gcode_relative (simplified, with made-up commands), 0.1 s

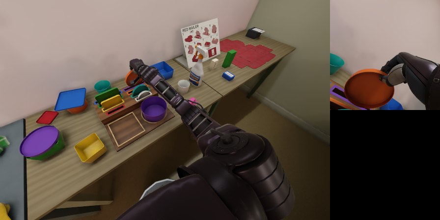R 690 -244 218, 64 -2 -77, 77 -4 64, 0, tips 12 32 103, 19 44 106, 5 45 105, -8 36 47, -18 35 43. Base. Head -36 53. Camera 111 -46 628, 48 -35 -80, -59 -81 0

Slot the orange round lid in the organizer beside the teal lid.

G91 G1 X-3.7 Y1.2 Z-5.4 A0.3 B-2.0 C-0.6 S0.0
